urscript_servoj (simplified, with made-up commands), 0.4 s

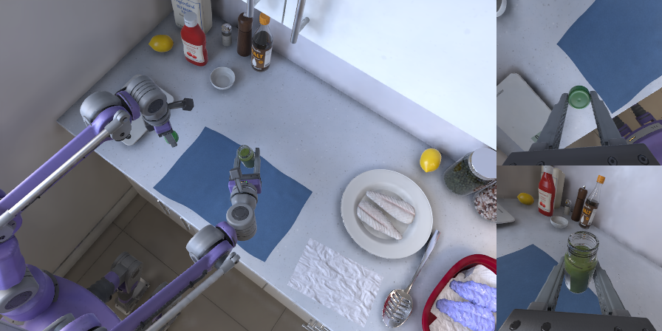R joints 10 5 101 70 42 86, 590 -140 111, 79 49 -38, 58 -79 20, 42. L joints -12 15 69 -2 74 160, 498 67 115, 9 -2 -100, -54 -84 -3, 38. Torso joints 193. Camera 225 -373 1108, 31 20 -93, 59 -81 3
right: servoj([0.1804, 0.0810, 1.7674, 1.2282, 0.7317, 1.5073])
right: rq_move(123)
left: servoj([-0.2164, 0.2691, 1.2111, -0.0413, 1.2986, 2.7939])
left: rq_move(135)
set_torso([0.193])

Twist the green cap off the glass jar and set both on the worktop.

right: servoj([0.2549, 0.2567, 1.6812, 1.1651, 0.6799, 1.6987])
right: rq_move(154)
left: servoj([-0.1514, 0.3092, 1.4111, -0.0311, 1.3831, 2.8058])
left: rq_move(165)
